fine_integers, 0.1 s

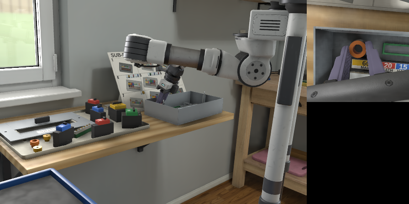R 659 -218 53, 40 -1 -92, -4 -100 -1, 26. Base. Camera 58 1035 407, 44 -87 -24, -89 -46 4
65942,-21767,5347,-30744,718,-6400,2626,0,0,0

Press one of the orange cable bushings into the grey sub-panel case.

65941,-21766,4147,-30746,706,-6412,20,-19,-6,0
